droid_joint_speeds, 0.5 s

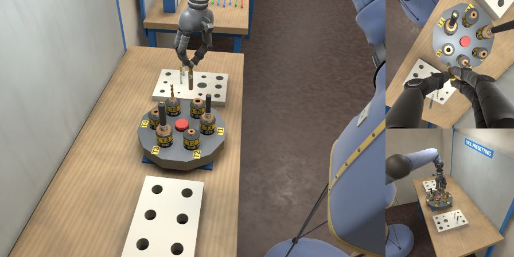R joints 134 41 -117 119 -73 26 121, 665 -199 268, 8 5 -100, 70 71 9, 1, tips 0 -11 176, 15 11 177, -15 13 178. Torso joints 615. Base. Camera 360 629 805, 25 -67 -70, -94 -34 0

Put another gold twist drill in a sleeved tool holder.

[0.00, -0.04, 0.08, 0.14, 0.04, 0.00, 0.21, 1.00, 0.000, 0.000, 0.000, 0.000, 0.000, 0.000, 0.000, 0.000, 0.000, -0.001, 0.000, 0.000, 0.000]
